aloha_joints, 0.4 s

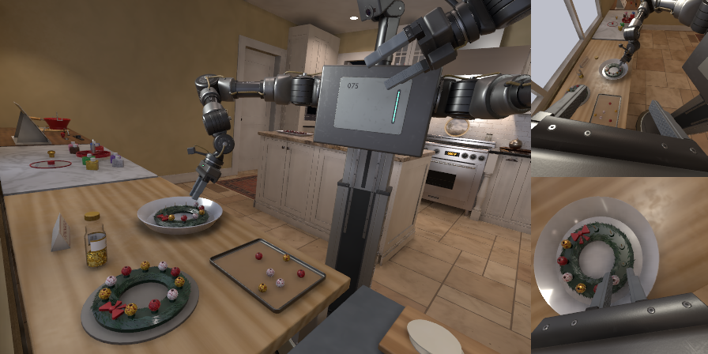R joints 86 74 -120 125 -54 -47 -15, 403 -491 68, 40 -26 -88, -54 -84 0, 26. L joints 95 39 -58 111 -63 30 -107, 465 64 477, -7 -83 -55, -95 23 -22, 110. Torso joints 777. Camera 1078 147 389, -85 -46 -25, -49 87 9
[1.652, 0.683, -1.009, 1.942, -1.091, 0.528, -1.861, 1.00, 1.503, 1.295, -2.099, 2.189, -0.950, -0.828, -0.257, 0.23, 0.777]

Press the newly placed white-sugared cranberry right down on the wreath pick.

[1.653, 0.678, -1.012, 1.937, -1.092, 0.527, -1.863, 1.00, 1.454, 1.297, -2.103, 2.152, -0.860, -0.838, -0.332, 0.23, 0.777]
